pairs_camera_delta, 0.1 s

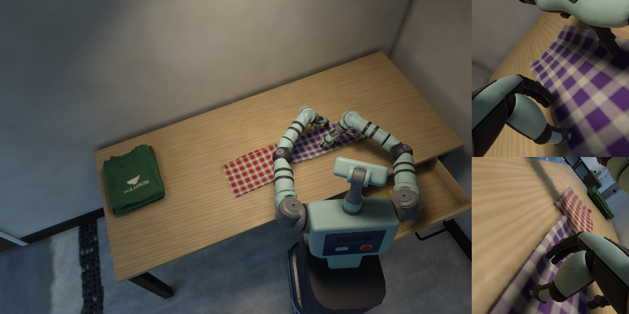R 500 -60 1803, 8 51 86, -94 32 -11, 48, tips 13 9 104, 18 69 105, 3 70 105. L 472 -157 1863, 11 50 86, -91 40 -12, 48, tips 13 -9 105, 18 -70 105, 3 -69 105. Base. Camera 2394, -9 -50 -86

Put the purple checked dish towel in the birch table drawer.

R: position x=+1 y=+5 z=+8 grip=+1 thumb thumb_x=+0 thumb_y=-1 thumb_z=+0 index index_x=+0 index_y=+0 index_z=+0 middle middle_x=+0 middle_y=+0 middle_z=+0 | L: position x=+1 y=+6 z=+7 grip=-1 thumb thumb_x=+0 thumb_y=+0 thumb_z=+0 index index_x=+0 index_y=+0 index_z=+0 middle middle_x=+0 middle_y=+0 middle_z=+0
